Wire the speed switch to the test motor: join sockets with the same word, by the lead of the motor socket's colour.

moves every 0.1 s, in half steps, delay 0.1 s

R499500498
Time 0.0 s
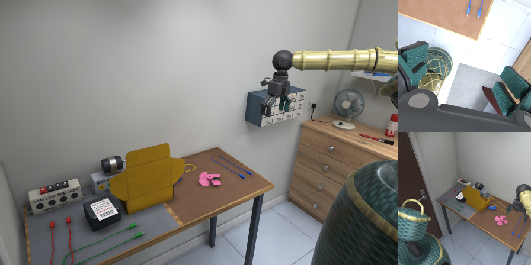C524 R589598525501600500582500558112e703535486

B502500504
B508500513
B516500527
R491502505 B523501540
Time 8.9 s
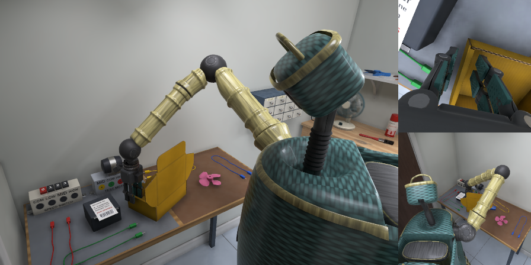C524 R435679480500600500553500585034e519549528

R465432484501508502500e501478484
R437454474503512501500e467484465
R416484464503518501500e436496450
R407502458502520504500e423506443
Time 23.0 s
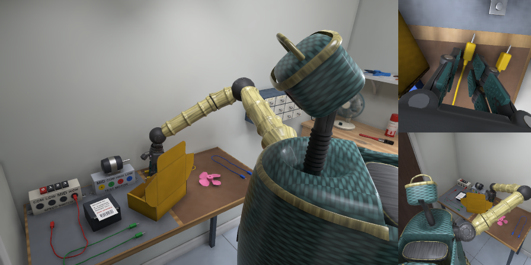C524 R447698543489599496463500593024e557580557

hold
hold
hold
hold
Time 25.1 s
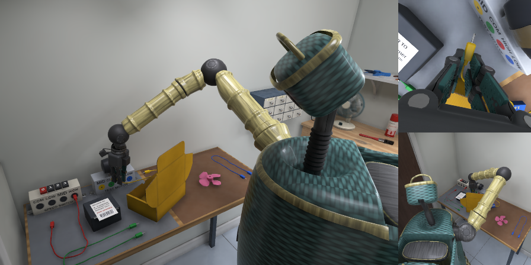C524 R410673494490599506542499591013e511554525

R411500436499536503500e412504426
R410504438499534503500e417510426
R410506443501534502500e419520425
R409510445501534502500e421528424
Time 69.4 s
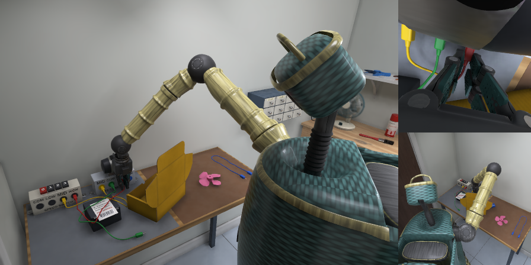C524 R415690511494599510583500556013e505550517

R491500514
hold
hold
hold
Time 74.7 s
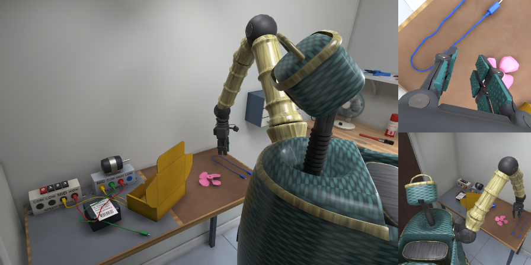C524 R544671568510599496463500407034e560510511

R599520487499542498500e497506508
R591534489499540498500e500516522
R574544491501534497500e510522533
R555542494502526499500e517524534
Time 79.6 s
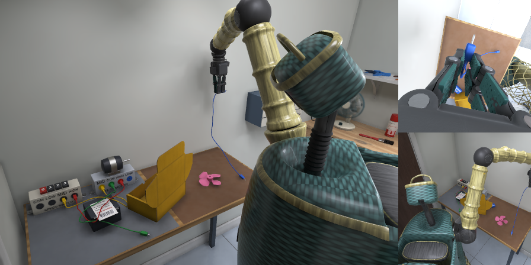C524 R531589596510599506556500417013e543497478

R452414511501470502500
R459430508501476502500
R468448503500484500500
R480474501500492500500
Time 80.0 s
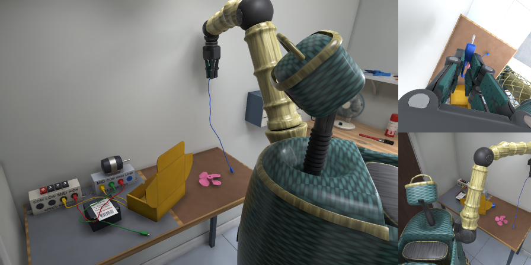C524 R519569598508599508573500432013e545496478

hold
hold
hold
hold
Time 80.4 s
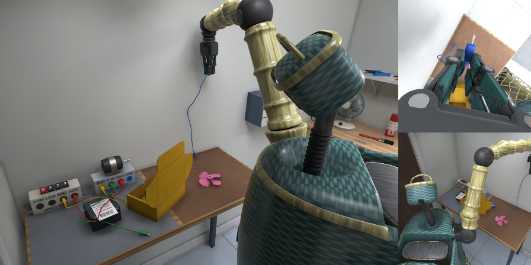C524 R518568599507599508575500434013e545496478

hold
hold
hold
hold
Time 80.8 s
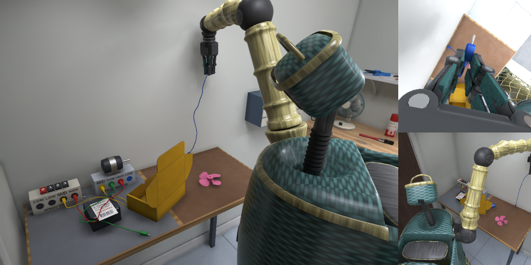C524 R518568599507599508575500434013e545496478

hold
hold
hold
hold
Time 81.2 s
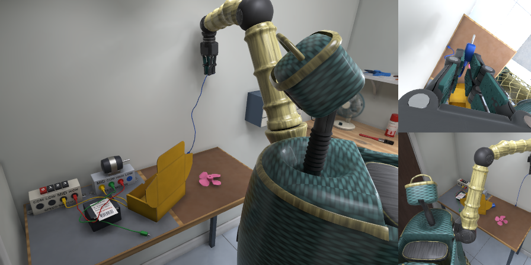C524 R518568599507599508575500434013e545496478

hold
hold
hold
R494498476500494500500
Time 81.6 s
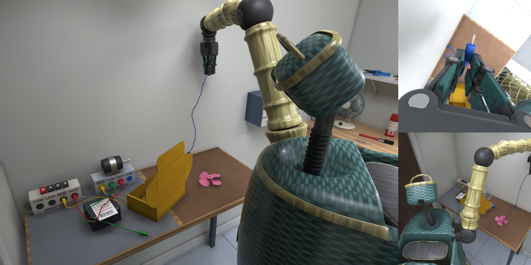C524 R518568599507599508575500434013e545496478

R489500452500488500500e486488451
R486498429502484499500e464488426
R480498418500480500500e452492415
R479500416500476500500e448496412
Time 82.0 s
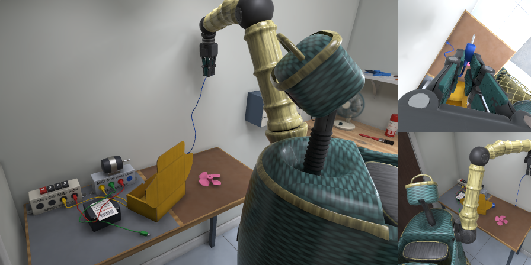C524 R516568590507599509580500439013e542494469

R481502420499476498500e463496415
R482502421499476498500e471500418
R484500421499474498500e481498420
R482500417500474500500e502492425
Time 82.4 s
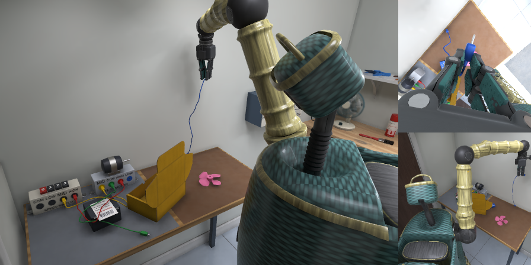C524 R512568573505599511589500455013e533493449

R482500417498476501500
R485500422498478501500
R484500430498480501500
R485500440499484498500
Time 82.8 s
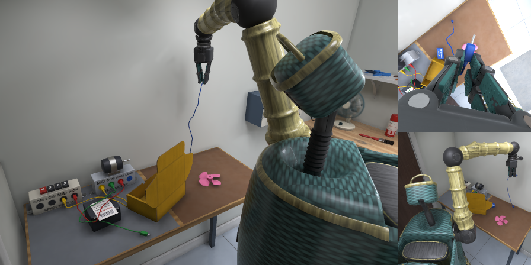C524 R508569555503599512596500472013e536491433

R488500455499490498500
R493500474
R499500494498498501500
R501500502
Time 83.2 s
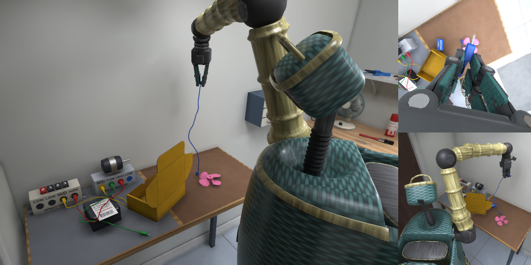C524 R506569545503599512598500480013e538491425

hold
hold
hold
hold
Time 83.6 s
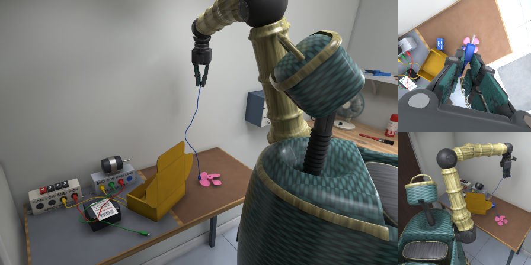C524 R506569545502599511598500481013e539491425

hold
hold
hold
hold
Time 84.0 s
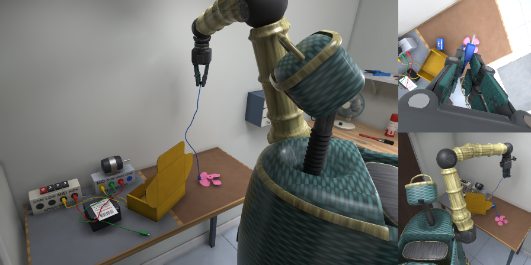C524 R506569545502599511598500481013e539491425

hold
R503480514
R507462530500498500500
R510460546500496500500
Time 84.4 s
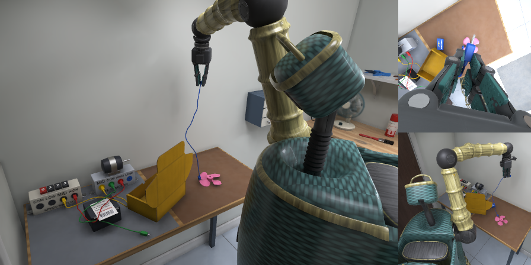C524 R506567547502599511598500481013e539491426

R513470556500494500500e504498547
R512482563500494500500e477508548
R511490564500494500500e467514549
R511496564502494499500e459518548
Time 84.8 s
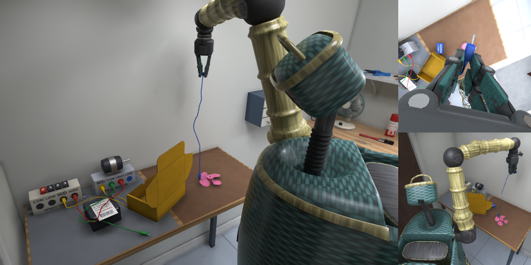C524 R509561558502599511599500484013e538490436

R513500565502494499500e468516552
R513502565503494501500e489510557
R514502567501494502500
R514504567500494500500
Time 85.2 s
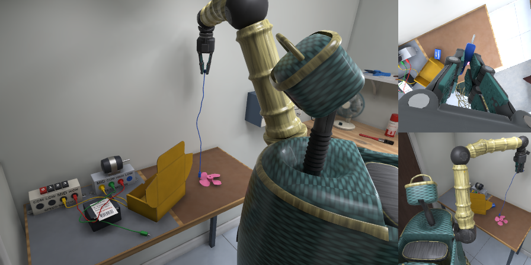C524 R511560573501599511599500489013e533493448

R513506565500494500500
R510516560502494499500
R509530554503492501500
R507546535503492501500
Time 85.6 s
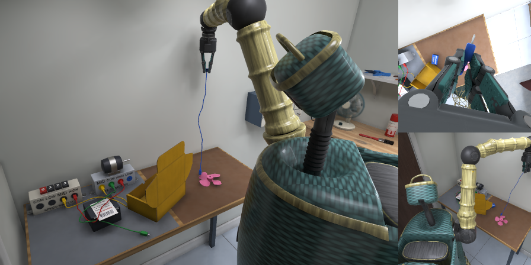C524 R514563588501599511600500494013e536496465

R502558517500494500500
R495564498500494500500
R487564489500494500500
R479558481500494500500e482504491
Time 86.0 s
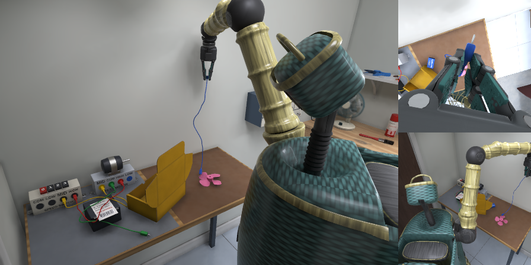C524 R514575592500599511600500499013e535497469

R474556475500494500500e478506489
R468552472500494500500e479504486
R464548469
R465540471500496500500
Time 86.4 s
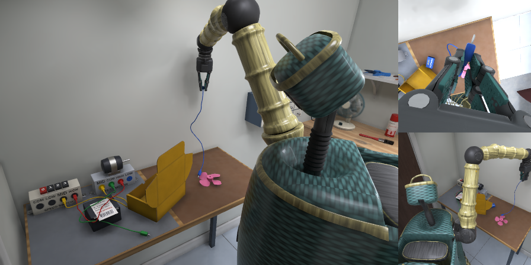C524 R508589587500599511600500504013e530498466

R469534475
R481520485501498502500
R495506494
hold
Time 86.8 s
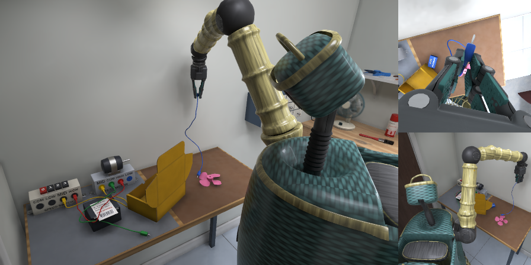C524 R502595582499599511600500506013e528499464

hold
hold
hold
R475498486499498498500
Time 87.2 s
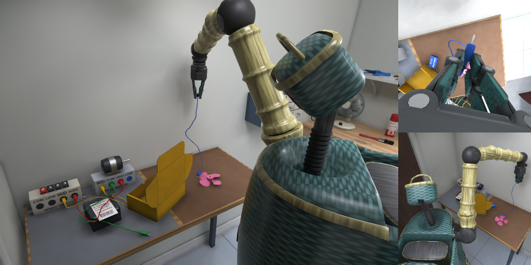C524 R502595582499599511600501506013e528499464

R448496473501496497500
R423494459502494495500
R409494450500492496500
R405494450500490496500
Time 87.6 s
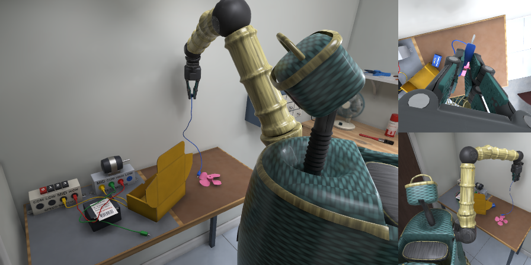C524 R490594576501599512600498509013e521501458

R405496450500490496500
R405496450500490496500e456522462
R402496449500490496500e456524462
R403496446502488495500
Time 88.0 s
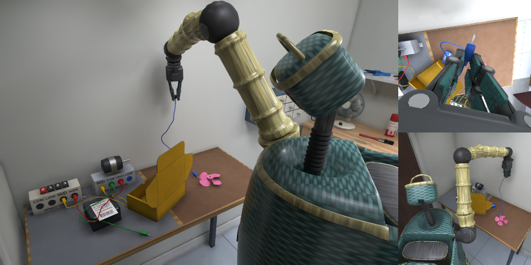C524 R472594567504599512599494516013e513504452

R407500446502488495500
R411508445503490496500
R414518438501488497500
R422532432500488496500
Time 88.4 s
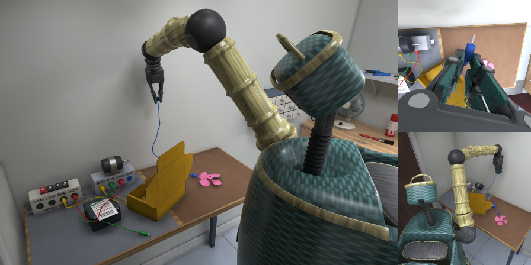C524 R451594555507599514597490524013e504510444

R432542429502488495500
R446554429502488495500e487510471
R455564426502488495500e505494488
R464570426502488495500e513490498
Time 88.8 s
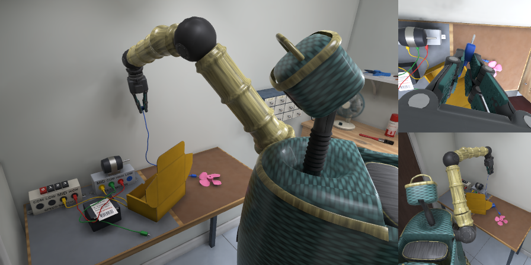C524 R436603540510598516593485532013e499514436

R470572428502488495500e515488508
R469572426502488495500e505496502
R469570426503490496500e495504498
R469576426503490496500e488510499
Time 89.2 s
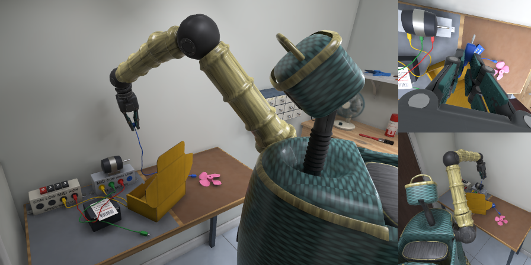C524 R428621522513597520589480541013e500513436

R472578431503490496500e487512509
R479586441502490495500e480518508
R484594452500490496500e475522517
R492602466501490497500e469530518
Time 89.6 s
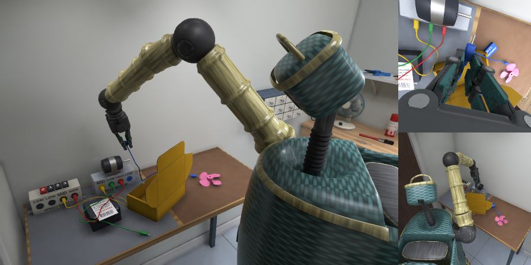C524 R423636509515596523585476546013e497515436

R501602484503490496500e463538510
R513604500503492496500
R520604512502494499500
R522606520502496499500
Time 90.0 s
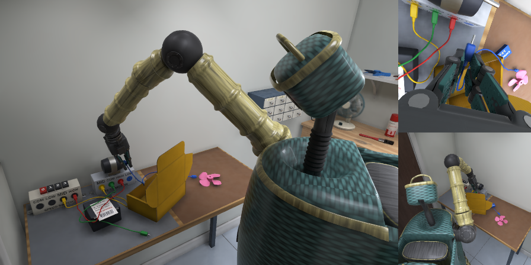C524 R423659505516595525581473552013e488524439

R523602522
R519590519
R516574514
R512554510
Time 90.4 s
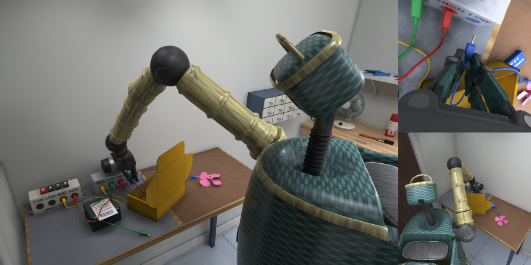C524 R428681509517595526580472553013e480535444

R508536507
R506518504
hold
hold
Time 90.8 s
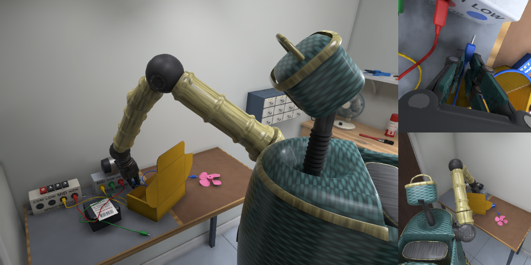C524 R430690511516595526580472553013e476540447

hold
hold
R489500505
R483498511499500503500
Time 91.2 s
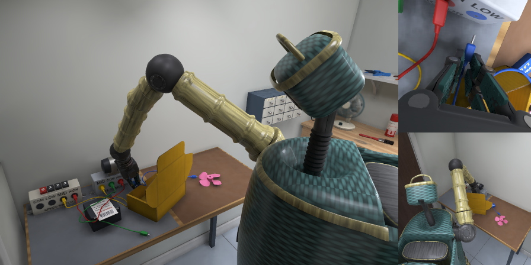C524 R430690511516595526580472553013e476540447

R483498515
R487500514
R492500511
R493500508
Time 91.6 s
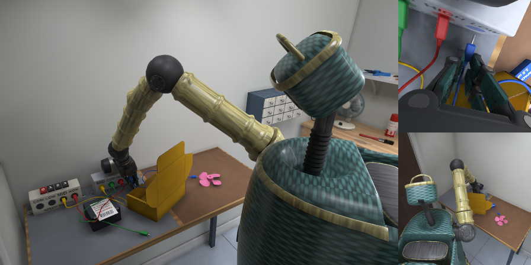C524 R426690514515595526580473553013e476541450

R495498507
R496500506
R496500506
R496498506
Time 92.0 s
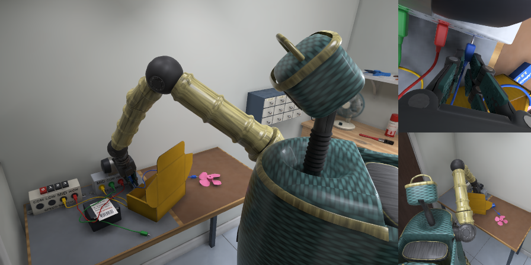C524 R425690516515595525580473553013e475542451

hold
hold
R496498505
R493498508
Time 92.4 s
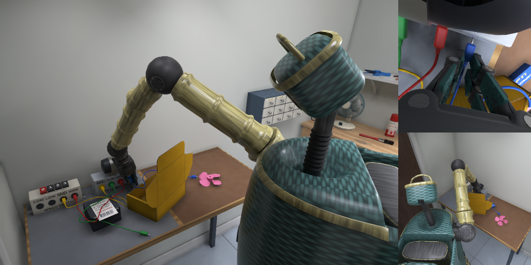C524 R425690516516596525580473553013e475542452

R491498514
R489498517
R489498517
R489498517
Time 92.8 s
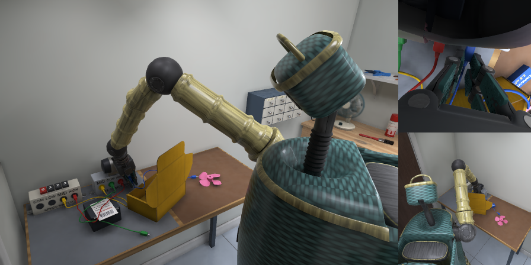C524 R424690517516596524580473553013e475543454

R489498514
hold
hold
R497498504
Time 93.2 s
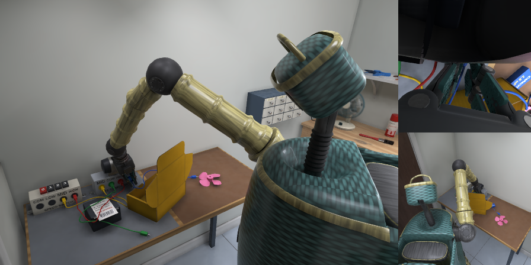C524 R423690518517596524580473553013e475544454

R502500499
R503498496
hold
hold
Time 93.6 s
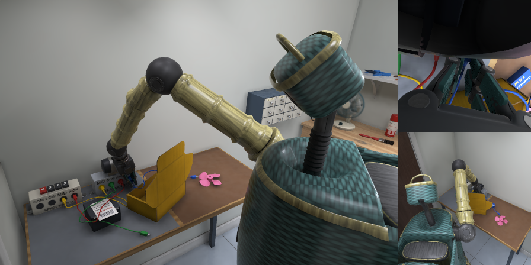C524 R424690518515596525580473553013e475543453

R502498499500500500500
hold
hold
hold
